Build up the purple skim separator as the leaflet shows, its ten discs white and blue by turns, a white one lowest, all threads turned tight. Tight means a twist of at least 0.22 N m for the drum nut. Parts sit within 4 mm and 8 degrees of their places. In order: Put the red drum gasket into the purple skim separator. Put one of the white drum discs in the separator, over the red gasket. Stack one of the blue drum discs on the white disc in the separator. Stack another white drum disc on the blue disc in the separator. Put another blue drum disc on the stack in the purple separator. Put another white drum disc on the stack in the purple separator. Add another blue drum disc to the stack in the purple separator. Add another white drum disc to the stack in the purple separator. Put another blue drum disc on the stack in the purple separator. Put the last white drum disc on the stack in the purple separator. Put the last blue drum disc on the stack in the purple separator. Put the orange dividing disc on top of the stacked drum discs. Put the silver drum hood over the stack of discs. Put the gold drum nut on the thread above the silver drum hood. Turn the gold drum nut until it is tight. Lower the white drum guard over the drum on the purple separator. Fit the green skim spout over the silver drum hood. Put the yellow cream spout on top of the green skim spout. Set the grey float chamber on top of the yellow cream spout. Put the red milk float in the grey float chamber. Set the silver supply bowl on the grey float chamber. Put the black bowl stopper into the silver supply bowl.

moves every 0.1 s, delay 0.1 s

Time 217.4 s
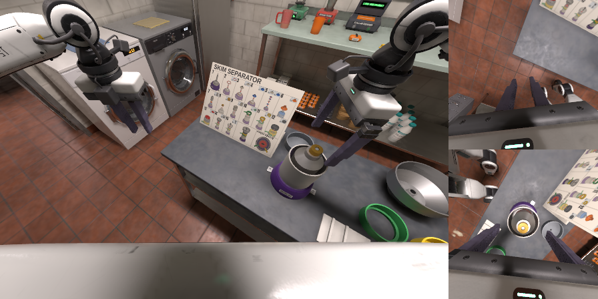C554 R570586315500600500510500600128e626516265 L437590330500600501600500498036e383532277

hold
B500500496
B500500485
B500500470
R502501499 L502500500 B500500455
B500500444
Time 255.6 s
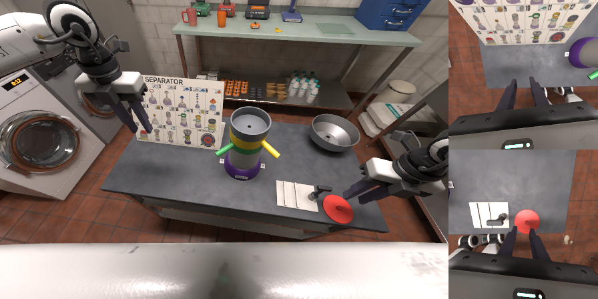C554 R604622287498600498595501469034e639536224 L437590330500600501600500498036e383532277

R504528499
R501516500
R500507500
hold
hold
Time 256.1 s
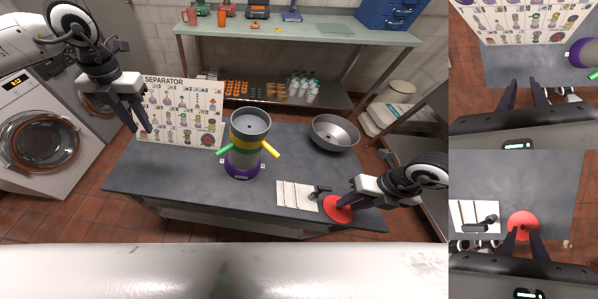C554 R607638286500600500596500472034e639537227 L437590330500600501600500498036e383532277

hold
R500505500500499500500
R499512500
R499516501
R500517501
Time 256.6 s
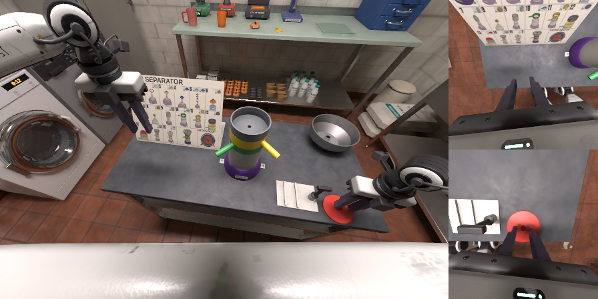C554 R607641286500600500596500472034e639537228 L437590330500600501600500498036e383532277

R500513500
R501507500501500500477
R500503500
hold
hold
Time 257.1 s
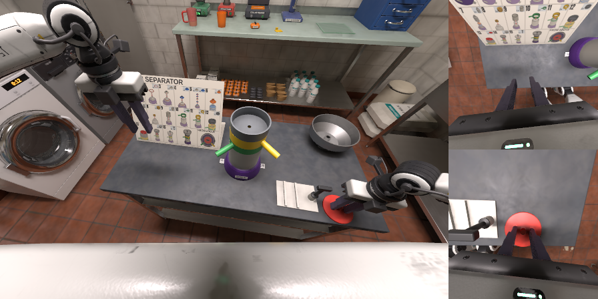C554 R607646286500600500596500472034e639538231 L437590330500600501600500498036e383532277

hold
hold
R500500500500500500495
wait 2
R500494500
R500486500
R499472501
R497459502
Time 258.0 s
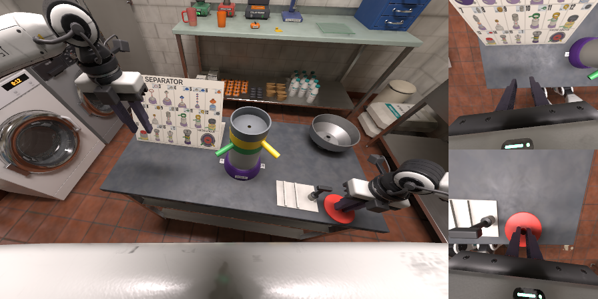C554 R607643286500600500596500472015e639538229 L437590330500600501600500498036e383532277

R494452503
R491450505e500501492 Le499500500
R487451508
R484452510
R480454511
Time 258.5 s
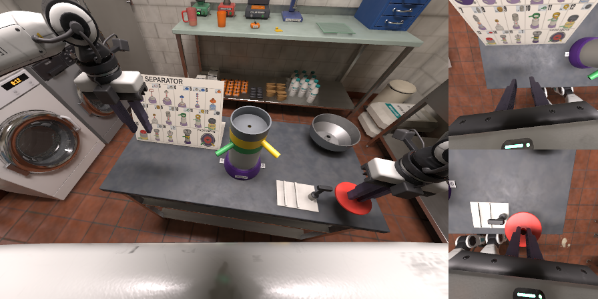C554 R603617288500600501596500472015e639536224 L437589330500600501600500498036e383531277

R476457513
R472459516
R469461518e495490542 Le500500499
R467465519e491486544
R466468520
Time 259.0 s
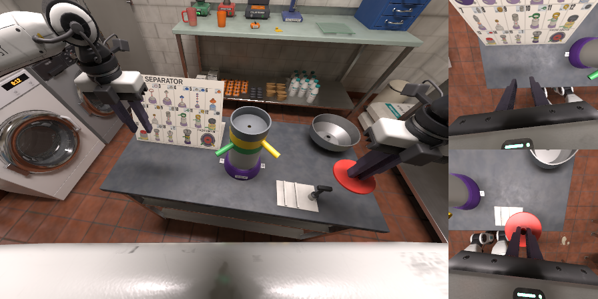C554 R589594296500600501596500473015e638534240 L437590330500600501600500498036e383532277

R464471521
R462473522
R460476523
R459478524e472484543
R458481524e468482540
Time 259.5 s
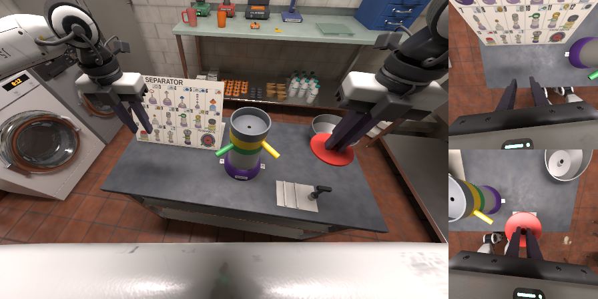C554 R571579306500600500596500472015e628527266 L437590330500600501600500498036e383532277

R457485524e466485537
R457489525e464488534
R456491526e463491531
R456494526e459491529
R456497525
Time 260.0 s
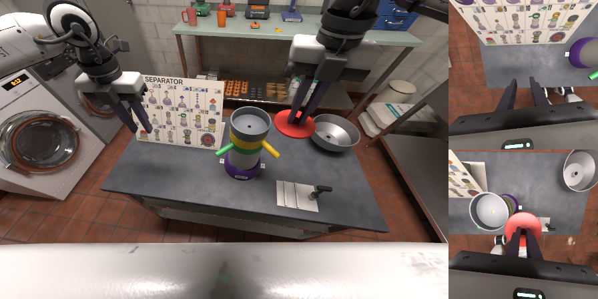C554 R547570320500600500596499472015e608518287 L437589330500600501600500498036e383532277

R458500524
R462504522
R473511516
R485518509
R495516504
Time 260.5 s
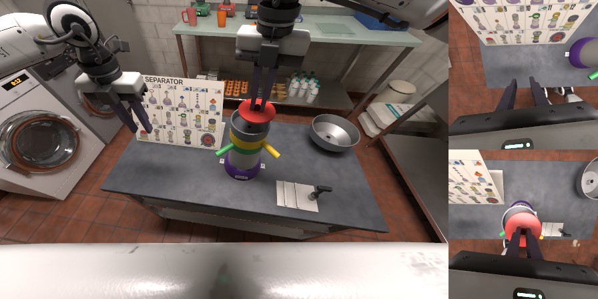C554 R523571333501600500596499472015e587517298 L437590330500600501600500498036e384532277

R499509501
R500504500
hold
hold
hold
